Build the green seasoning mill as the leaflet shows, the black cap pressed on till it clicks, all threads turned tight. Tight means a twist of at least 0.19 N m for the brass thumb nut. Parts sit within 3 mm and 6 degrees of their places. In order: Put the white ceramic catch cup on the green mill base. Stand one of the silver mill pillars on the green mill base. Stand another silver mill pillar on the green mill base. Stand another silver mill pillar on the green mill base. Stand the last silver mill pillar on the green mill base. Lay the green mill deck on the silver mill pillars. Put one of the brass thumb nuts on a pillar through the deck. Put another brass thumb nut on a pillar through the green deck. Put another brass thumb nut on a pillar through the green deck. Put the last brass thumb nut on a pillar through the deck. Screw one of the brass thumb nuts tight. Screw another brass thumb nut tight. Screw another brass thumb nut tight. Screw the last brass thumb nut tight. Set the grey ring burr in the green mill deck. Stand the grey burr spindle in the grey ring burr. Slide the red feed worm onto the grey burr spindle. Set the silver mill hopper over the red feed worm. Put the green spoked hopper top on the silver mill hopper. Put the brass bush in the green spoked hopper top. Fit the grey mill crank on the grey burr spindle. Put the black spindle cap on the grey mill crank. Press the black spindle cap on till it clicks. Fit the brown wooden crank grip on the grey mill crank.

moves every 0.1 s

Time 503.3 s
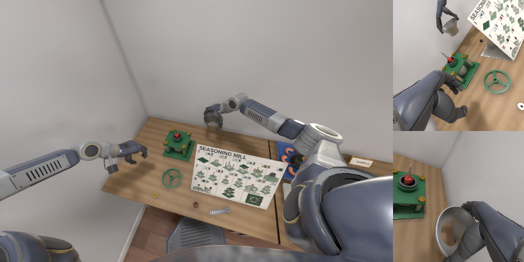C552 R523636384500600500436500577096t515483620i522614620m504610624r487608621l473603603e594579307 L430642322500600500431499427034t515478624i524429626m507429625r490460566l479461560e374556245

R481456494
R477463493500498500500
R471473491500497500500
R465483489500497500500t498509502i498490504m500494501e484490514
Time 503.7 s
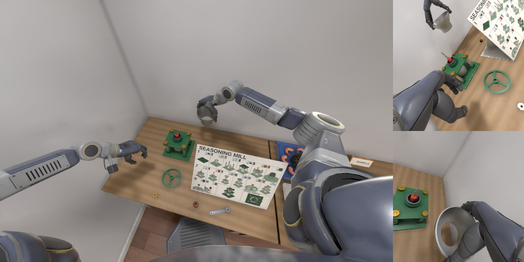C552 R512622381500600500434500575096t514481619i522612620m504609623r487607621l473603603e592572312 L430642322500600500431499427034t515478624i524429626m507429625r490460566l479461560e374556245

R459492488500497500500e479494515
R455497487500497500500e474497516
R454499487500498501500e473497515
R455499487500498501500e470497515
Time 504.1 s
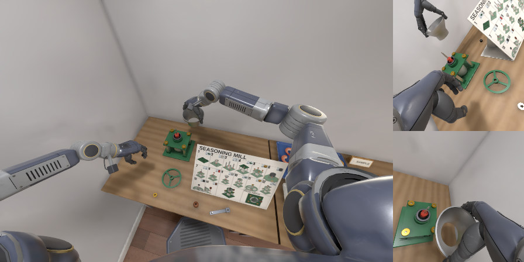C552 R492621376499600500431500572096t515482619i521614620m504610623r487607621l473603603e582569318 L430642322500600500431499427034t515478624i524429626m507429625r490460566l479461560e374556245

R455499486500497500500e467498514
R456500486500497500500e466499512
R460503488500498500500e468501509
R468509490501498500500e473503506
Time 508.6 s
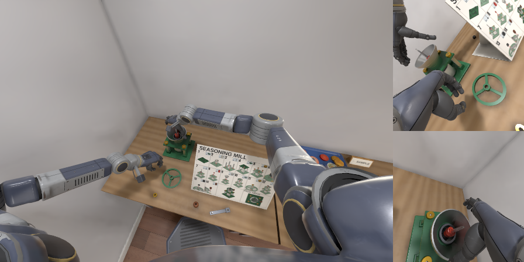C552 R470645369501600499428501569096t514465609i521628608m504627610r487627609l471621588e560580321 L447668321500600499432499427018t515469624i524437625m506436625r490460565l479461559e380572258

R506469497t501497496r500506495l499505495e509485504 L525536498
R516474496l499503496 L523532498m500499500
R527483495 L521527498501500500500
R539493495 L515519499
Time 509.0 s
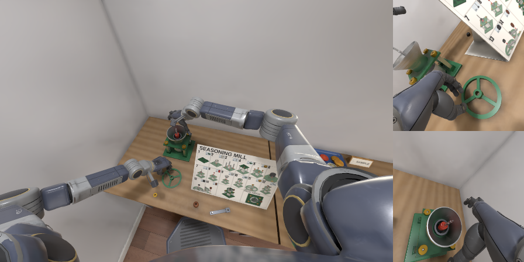C552 R476636368501600499428501569096t515464606i521629607m504631608r487631605l469625583e568576321 L456681321500600499432500427022t515471625i524435625m506435625r490460566l479461559e388588258

R547500493e539501487 L510512499
R551504492e541501483 L505505499
R552506492e540503479
R551506492e538504476
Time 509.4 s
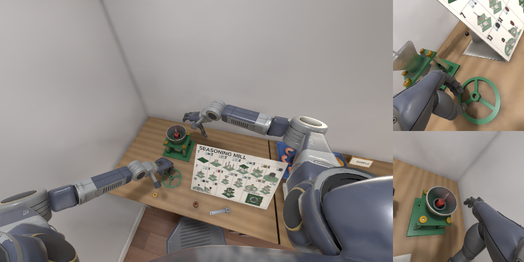C552 R497637366501600499428501569096t515464606i521629607m504631608r487631605l469625583e586577314 L458684321500600500432500427022t515472625i524435625m506435625r490460566l479461559e390592258

R550506492e535504474
R551506492e533501473
R550505492e530500472
R546504493e525499474
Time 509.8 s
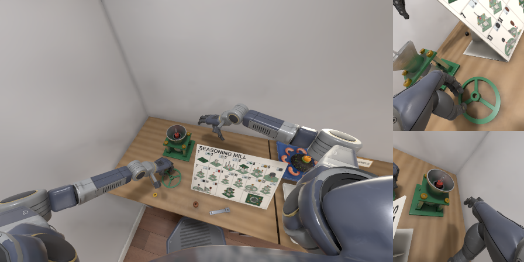C551 R522640363500600499428501569096t515464606i521629607m504631608r487631605l469625583e602578301 L457684322500600500432500427022t515472625i524435625m506435625r490460566l479461559e390592258

R540504494
R529503495
R517502496
R507500498
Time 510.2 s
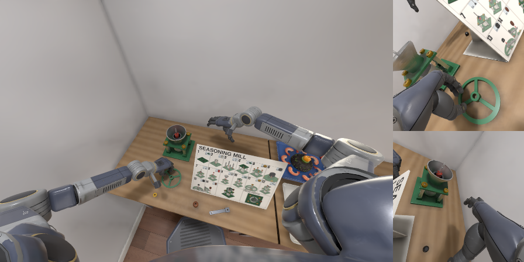C551 R533641362500600499428501569096t515464606i521629607m504631608r487631605l469625583e609578293 L457684322500600500432500427022t515472625i524435625m506435625r490460566l479461559e390592258

hold
hold
hold
hold
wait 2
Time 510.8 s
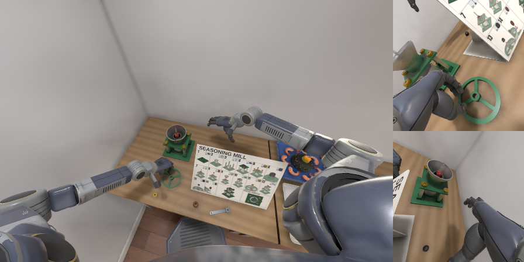C551 R533641362501600499428501569096t515464606i521629607m504631608r487631605l469625583e609578292 L457684322500600500432500427022t515472625i524435625m506435625r490460566l479461559e390592258

R499500499 L501499499
hold
hold
hold
L500503498
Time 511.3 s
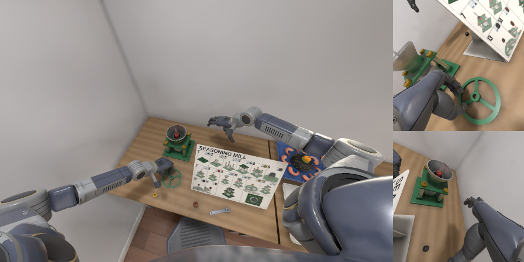C551 R533642362501600499428501569096t515464606i521629607m504631608r487631605l469625583e609578293 L458684322500600500432500427022t515472625i524435625m506435625r490460566l479461559e390592258

L500507498
L500512499
L499516499
L499516499501501500500
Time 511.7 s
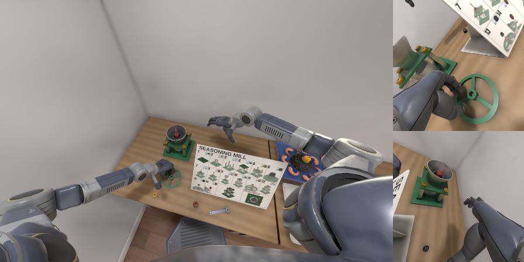C551 R533642362501600499428501569096t515464606i521629607m504631608r487631605l469625583e609578293 L457690322500600500432500427022t515472625i524435625m506435625r490460566l479461559e392594260

L500514499
L500510499
L500505499
L500502498
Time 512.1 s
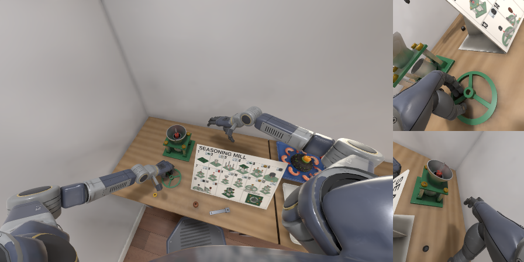C551 R533642362501600499428501569096t515464606i521629607m504631608r487631605l469625583e609578293 L457693322500600501431501427022t515472625i524435625m506435625r490460566l479461559e393594262

hold
hold
hold
Lt500495500i500504500m500505500
hold
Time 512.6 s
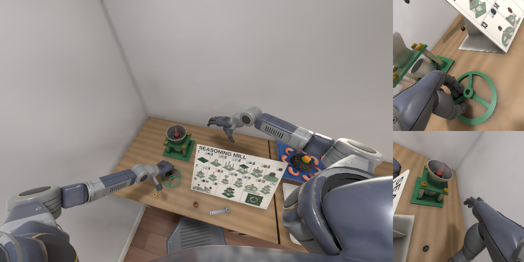C551 R533642362501600499428501569096t515464606i521629607m504631608r487631605l469625583e609578293 L457693322500600501431500427021t515471625i524435625m506435625r490460566l479461559e393595262

Lt500494500i500505500m500505500
Lt500493499i500505500m500505500
Lt500493499i500505500m500505500
Lt500494500i500505500m500505500
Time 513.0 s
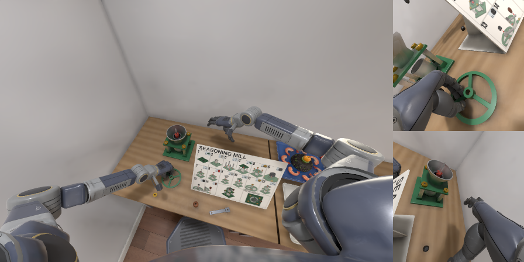C551 R533642362501600499428501569096t515464606i521629607m504631608r487631605l469625583e609578293 L457693322500600500431500427008t515466625i524442626m506443626r490460566l479461559e393595262

Lt500495500i500505500m500501500
Lt501496499i500502500m500502499
Lt502488495i499505498m499506497r500499498l500500498
Lt502480492i498508496m499510495r500500497l501500497
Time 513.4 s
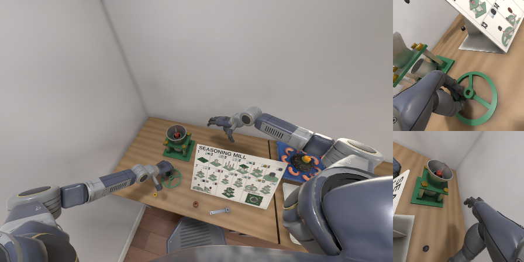C551 R533642362501600499428501569096t515464606i521629607m504631608r487631605l469625583e609578293 L457693322500600501431500427006t515465624i524444626m506444625r490460565l479461558e393595262

L500499499t502478491i498510496m499510495
L500495499t502478492i498510496m500510495r500500497l501499497
L500487500500498500500r500500497
R500499498 L501478501500496500500l500500498
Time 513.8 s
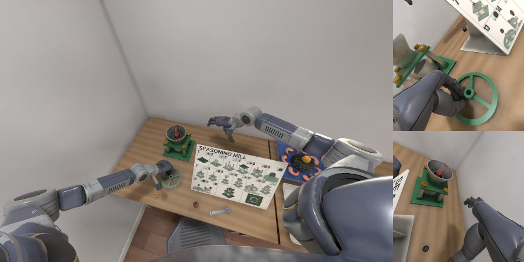C552 R533642362501600499428501569096t515464606i521629607m504631608r487631605l469625583e609578292 L457691322500600500432500427005t515464624i524444625m507444625r490460562l479460555e392595259

L502469503500494500500r500500497l500500498
L501461506500491499500
L501456509499488499500r500499497l500499498
L501453510499485499500
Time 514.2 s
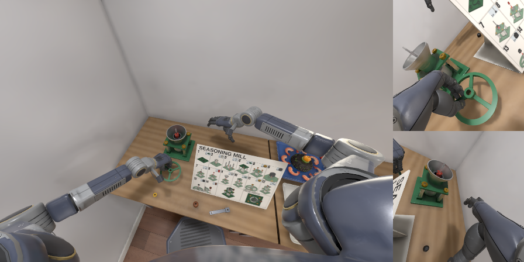C551 R533641362501600499428501569096t515464606i521629607m504631608r487631605l469625583e609578293 L458673325501600500445500417005t515464624i524444625m507444625r491459558l479460553e391598250

L501453511499484499500
L501453511500484500500r499499498l500499499e504505501
L502453511500485500500
L502453511500485499500
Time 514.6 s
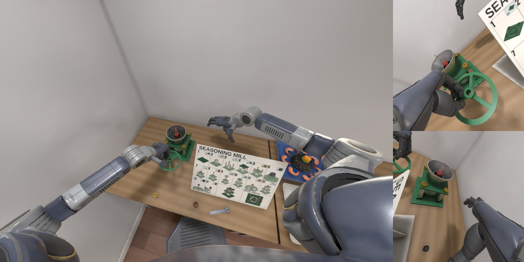C551 R533641362501600499428501569096t515464606i521629607m504631608r487631605l469625583e609578293 L458652331502600500466500406005t515464624i524444625m507444625r490459556l478459552e393600249

L502455511499485499500
L502458512500485499500t503479492r500498499l500499499
L503465517500485499500e508495528
L503474523500485499500e511492533
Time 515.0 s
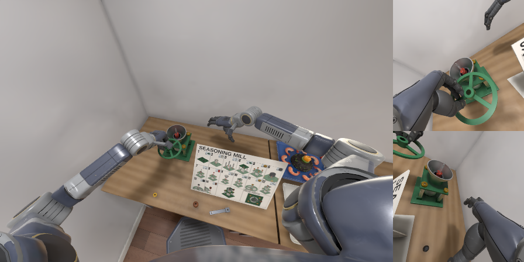C551 R533641362501600499428501569096t515464606i521629607m504631608r487631605l469625583e609578293 L459635338504600500489500401005t515464624i524444625m507444625r490457556l478458551e396600258

L504484531500485499500e515493535
L505493538500485499500e519493536
L505498542500485499500e521492536
L505500543501485499500e523491534
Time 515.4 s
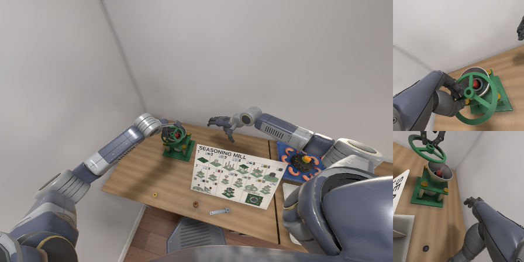C552 R533642362501600499428501569096t515464606i521629607m504631608r487631605l469625583e609578292 L461632355505600500512500401005t515464624i524444625m507444625r490457556l478458551e403597273

L505501538501486499500e523491530
L503503530501489500500e520492523
L501504520501492500500
L500504510
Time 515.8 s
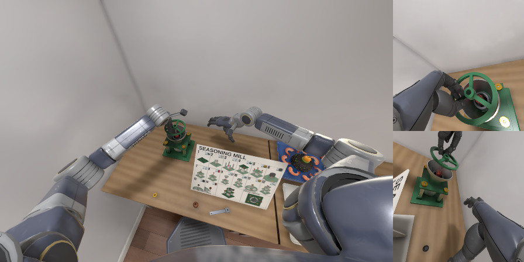C552 R533642362501600499428501569096t515464606i521629607m504631608r487631605l469625583e609578292 L463634367506600501527500404005t515464624i524444625m507444625r490457556l478458551e411594283

L499502503501499500500
hold
hold
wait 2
L500499499
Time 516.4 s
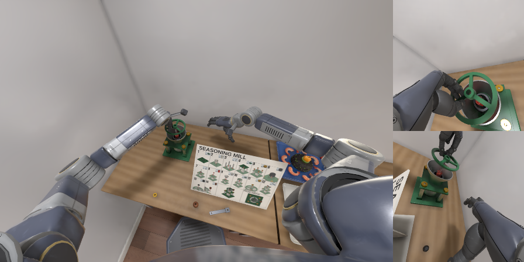C552 R533642362501600499428501569096t515464606i521629607m504631608r487631605l469625583e609578292 L463635368505600502527500404005t515464624i524444625m507444625r490457556l478458551e412594284

hold
L499499498501499499500
L499500498502499499500
L499501498502500499500
L499504498
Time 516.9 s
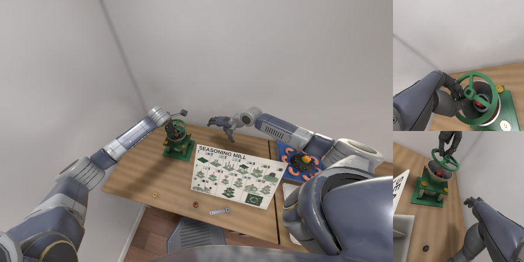C552 R533642362501600499428501569096t515464606i521629607m504631608r487631605l469625583e609578292 L463635368506600504528502404005t515464624i524444625m507444625r490457556l478458551e412595283

L499508498
L500513498
L500516498
L500518499
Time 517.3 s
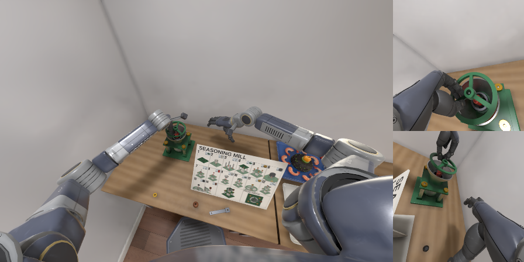C552 R533642362501600499428501569096t515464606i521629607m504631608r487631605l469625583e609578292 L463641368507600504528502404005t515464624i524444625m507444625r490457556l478458551e413597281

L499517499
L500513498
L499507498e500500500
L499502499
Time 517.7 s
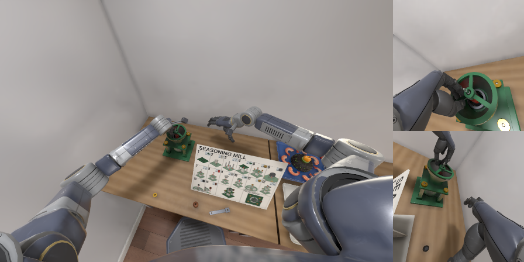C552 R533642362501600499428501569096t515464606i521629607m504631608r487631605l469625583e609578292 L463647368507600504528502404005t515464624i524444625m507444625r490457556l478458551e414599280

L499500499
hold
hold
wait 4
L498498498
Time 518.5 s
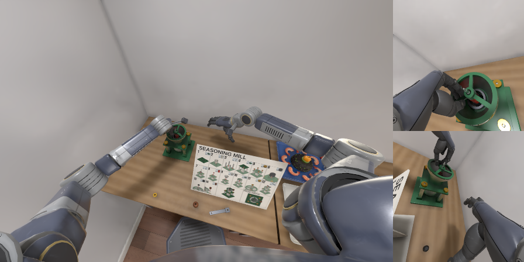C552 R533642362501600499428501569096t515464606i521629607m504631608r487631605l469625583e609578292 L463647368507600504528502404005t515464624i524444625m507444625r490457556l478458551e414599280

hold
L499499499
hold
Lt501484494i498508497m499507497
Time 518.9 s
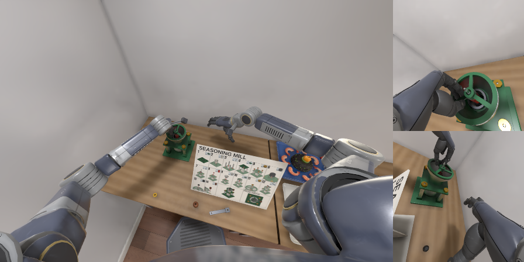C552 R533642362501600499428501569096t515464606i521629607m504631608r487631605l469625583e609578292 L462647368507600504528502404005t515464624i524444625m507444625r490457556l478458551e414599280

Lt500494498i499503499m499503499
Lt500501500i500499500m500499500
Lt500502500i500498500m500498500
Lt500503500i500497500m501496500
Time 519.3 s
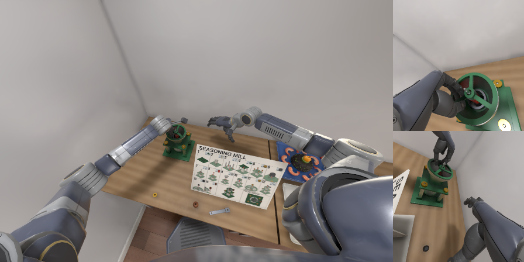C552 R533642362501600499428501569096t515464606i521629607m504631608r487631605l469625583e609578292 L462647368507600504528502404009t515466625i524442626m507442625r490457556l478458551e414599280

L499498498t500504500i500496500m500496500
L499495498i500495500m500495500r500502504l500502503
L499489498t500502500m499497500l501503505
L499483499i500498500r500502507l501502506
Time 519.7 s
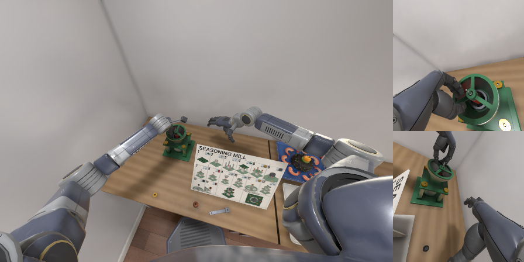C552 R533642362501600499428501569096t515464606i521629607m504631608r487631605l469625583e609578292 L462645368507600504528502404017t515470625i524438625m507438625r490459558l478460553e413598280

L499478499r500500504
L499477498r500500502l500500503
L499481498r500500502e497491506
L500487499r500500502l500500502
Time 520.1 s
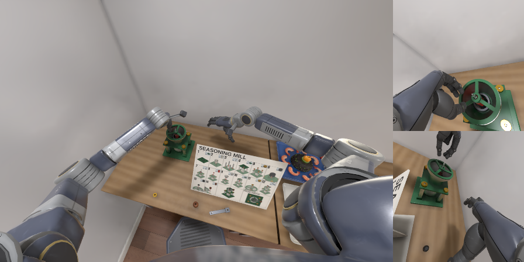C552 R533642362501600499428501569096t515464606i521629607m504631608r487631605l469625583e609578292 L462635368507600504528502404017t515470624i524437625m506437625r490459563l478461558e412595282

hold
Lr500500502
hold
L499499498
L499499497500501500500t500504500i500496500m500496500r500501501
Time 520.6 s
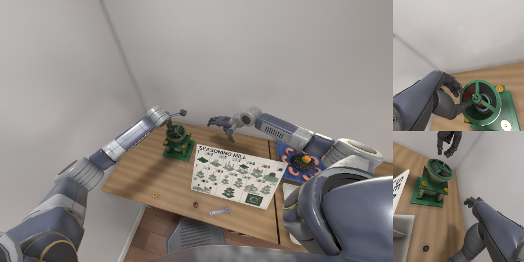C552 R533642362501600499428501569096t515464606i521629607m504631608r487631605l469625583e609578292 L462634368507600504528502404018t515470624i524437625m506437625r490459565l478460559e411595283

L498499493500503500500t500509500i500491500m500491500l501501501
L496500487500506500500t500508500
L493500477500512500500
L490499468500518500500e475505472
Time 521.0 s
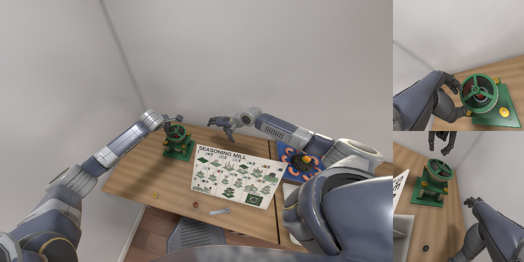C552 R533642362501600499428501569096t515464606i521629607m504631608r487631605l469625583e609578292 L460635360507600503514502401034t515478624i524428625m506429625r490460566l479461560e407597277

L488499459500523501500e471504465
L486499454499525501500e471503459
L486499452499526501500e472500457
L487500452500527501500e473494457
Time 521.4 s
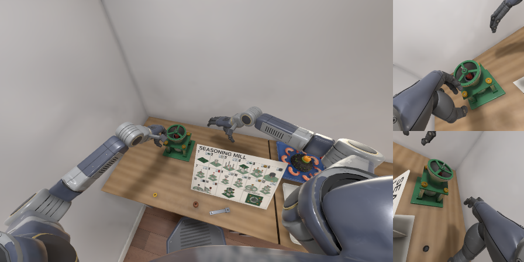C551 R533642362501600499428501569096t515464606i521629607m504631608r487631605l469625583e609578292 L456634344506600501481502402035t515478624i524428625m506428625r490460566l479461560e395598260

L487500452500527501500e474490458
L486500452499527501500e477486460
L487504454499527501500e480484462
L488509457499527501500
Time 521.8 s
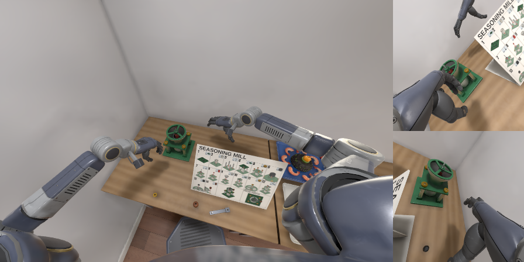C551 R533641362501600499428501569096t515464606i521629607m504631608r487631605l469625583e609578293 L450636321504600499440502420035t515478624i524428625m506428625r490460566l479461560e386593241

L489519463500527501500
L491529469500527500500
L492538473500527500500
L493543477500527501500
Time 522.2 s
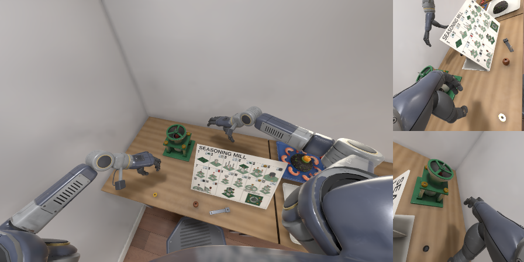C551 R533641362501600499428501569096t515464606i521629607m504631608r487631605l469625583e609578293 L446649308503600498413502450035t515478624i524428625m506428625r490460566l479461560e384591231

L494544478501527501500
L495544478501527501500
L494545478501527501500
L494544478501526501500
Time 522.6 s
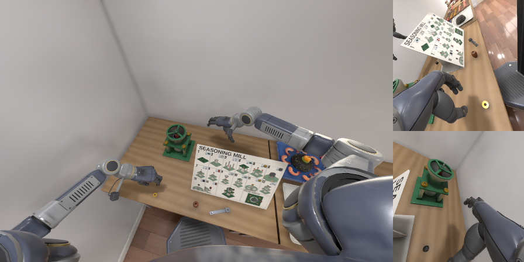C551 R533642362501600499428501569096t515464606i521629607m504631608r487631605l469625583e609578293 L444667300501600499401501484035t515478624i524428625m506428625r490460566l479461560e387595232

L495539480501524500500e506508513
L496533483501521500500e505506514
L497524488501515501500
L498515492501509501500
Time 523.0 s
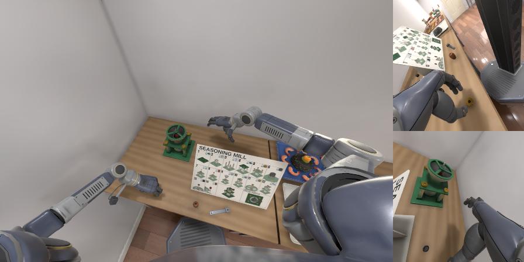C551 R533641362501600499428501569096t515464606i521629607m504631608r487631605l469625583e609578293 L443682293500600500401500514035t515478624i524428625m506428625r490460566l479461560e389598237

L499506496500504500500
L500501498500501500500
hold
hold
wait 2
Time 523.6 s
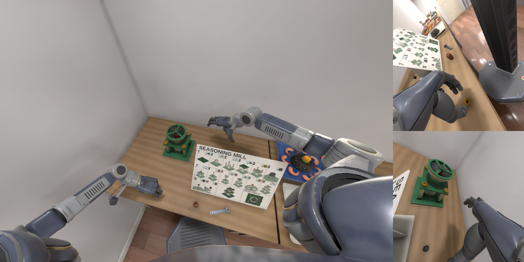C551 R533641362501600499428501569096t515464606i521629607m504631608r487631605l469625583e609578293 L442683292500600500402500518035t515478624i524428625m506428625r490460566l479461560e390599238

L500500501
hold
hold
hold
L501502499
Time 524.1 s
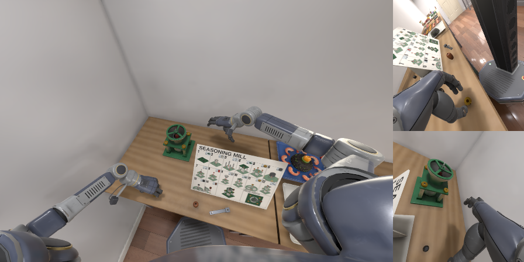C551 R533641362501600499428501569096t515464606i521629607m504631608r487631605l469625583e609578293 L442683292500600500402500518035t515478624i524428625m506428625r490460566l479461560e390599238

L501506499
L501512499
L501516499
L501517499
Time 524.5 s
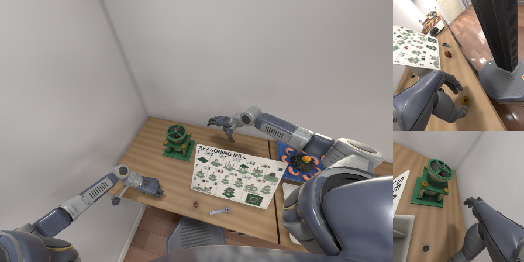C551 R533641362501600499428501569096t515464606i521629607m504631608r487631605l469625583e609578293 L443687292500600500402500518035t515478624i524428625m506428625r490460566l479461560e392601239

L500515499
L500510499
L500505499
hold
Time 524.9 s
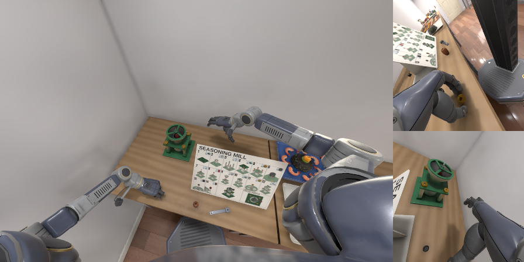C551 R533641362501600499428501569096t515464606i521629607m504631608r487631605l469625583e609578293 L443693292500600500402500518035t515478624i524428625m506428625r490460566l479461560e394604239

L500500499
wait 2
Lt500494500i500505500m500505500
hold
Lt500494500i500505500m500505500
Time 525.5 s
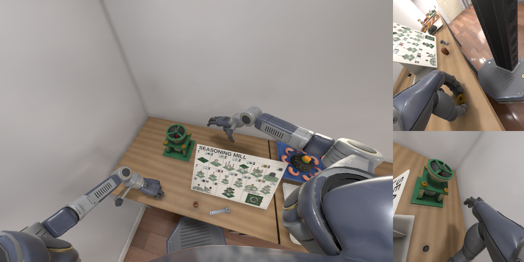C551 R533641362501600499428501569096t515464606i521629607m504631608r487631605l469625583e609578293 L443693293500600500402500518026t515473625i524432626m506433625r490460566l479461560e394604239

Lt500495500i500506500m500505500
Lt500496500i500505500m500505500
Lt500496500i500506500m500505500
Lt500495500i500506500m500505500
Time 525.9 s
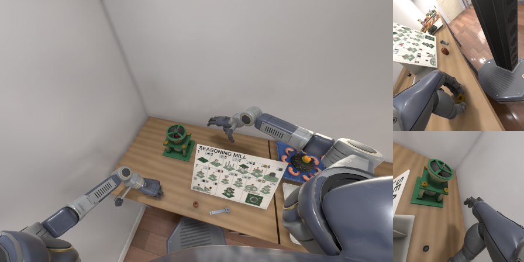C551 R533641362501600499428501569096t515464606i521629607m504631608r487631605l469625583e609578293 L443693293500600500402500518018t515470625i524437626m506437626r490460566l479461560e394604239

Lt500500499i500501500m500506500
Lt500494498i499503499m500502499l500500499
Lt501485495i498507497m499505497r500500497l500500498
Lt502478493i498510497m499507496l501500497
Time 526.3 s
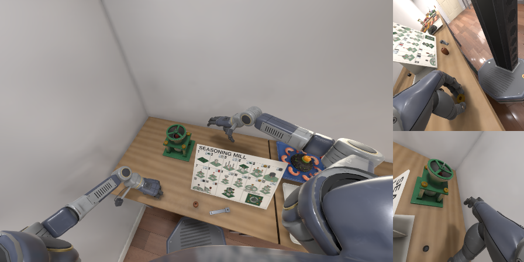C551 R533641362501600499428501569096t515464606i521629607m504631608r487631605l469625583e609578293 L443693293500600500402500518015t515469624i524439626m506439625r490460565l479461559e394604239

Lt502483495i499508497m500506497r500500497
L500498499m500507497r500500497l501499497
L500494499i498509497r500500497
L501486500501499500500t502484495i498509497r500500497l500500498
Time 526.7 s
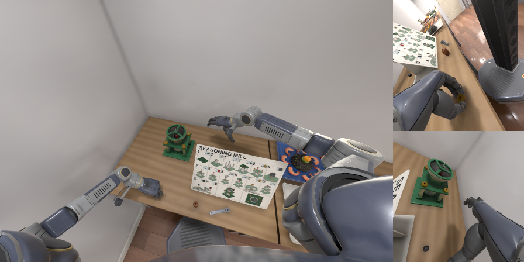C551 R533641362501600499428501569096t515464606i521629607m504631608r487631605l469625583e609578293 L443692293500600500402500517014t514468624i524439625m506439625r490460561l479460555e394603239

L502478503500498500500t503483495r500500497l500500498e491490500
L503469507500495500500i499510497l500500498e489487501
L504462511500492500500t503482494m500508496r500499497l500499498e489486500
L505457514500490500500l500499498e489486500
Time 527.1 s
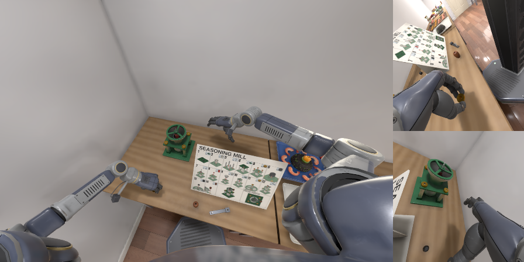C551 R533642362501600499428501569096t515464606i521629607m504631608r487631605l469625583e609578293 L444677297500600500400500508013t515468624i525439626m506440625r490460558l479460553e389598238

L507455517500489500500t502482494i497511496e490486503
L508455518500489500500t502480493m499508496r499499499l500499499e491487505
L507455518500489500500t502479492i497512495m499509496l500499499e492487507
L507455517500488500500t503478492r500499499e492486508
